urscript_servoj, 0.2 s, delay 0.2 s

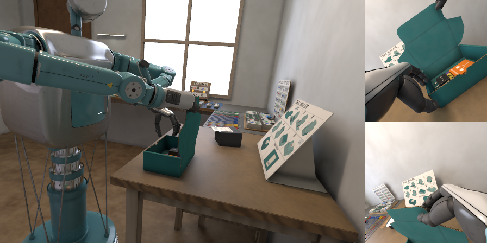R joints 94 52 -97 102 91 -7 70, 581 -84 1044, 0 93 -37, 100 0 1, 7, tips 15 34 124, 21 56 126, 4 56 126. L joints 87 41 -110 133 12 -79 111, 453 99 880, 23 -18 -96, -97 0 -23, 51, tips 15 -14 124, 21 -80 125, 4 -80 125. Torso joints 274. Base. Camera 746 -730 1152, -26 94 -23, 96 28 8
servoj([1.6482, 0.9145, -1.6993, 1.7790, 1.5922, -0.1275, 1.2183]) # right
rq_move(236) # right
set_thumb([0.015, 0.034, 0.124]) # right
set_index([0.021, 0.056, 0.126]) # right
set_middle([0.004, 0.056, 0.126]) # right
servoj([1.5259, 0.7129, -1.9137, 2.3220, 0.2121, -1.3785, 1.9349]) # left
rq_move(119) # left
set_thumb([0.015, -0.014, 0.124]) # left
set_index([0.021, -0.080, 0.125]) # left
set_middle([0.004, -0.080, 0.125]) # left
set_torso([0.274])
set_base([0.000, 0.000, 0.0000])

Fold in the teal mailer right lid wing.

servoj([1.6445, 0.9117, -1.6933, 1.7735, 1.6109, -0.1318, 1.1988]) # right
rq_move(255) # right
set_thumb([0.016, 0.047, 0.120]) # right
set_index([0.021, 0.044, 0.122]) # right
set_middle([0.004, 0.049, 0.123]) # right
servoj([1.5205, 0.7121, -1.9170, 2.3014, 0.2334, -1.3551, 1.9304]) # left
rq_move(113) # left
set_index([0.021, -0.081, 0.125]) # left
set_middle([0.003, -0.083, 0.128]) # left
set_base([0.000, 0.000, -0.0001])
